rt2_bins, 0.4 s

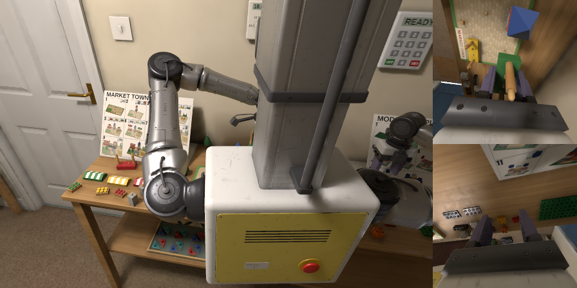R 273 -468 149, 0 0 -100, -19 -98 0, 51. L 352 -39 196, 0 1 -100, 99 -17 0, 33. Base. Camera -351 141 676, 83 -3 -56, -2 -100 1

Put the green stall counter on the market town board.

0 128 128 128 128 128 128 115 125 106 49 129 130 126 186 128 128 128
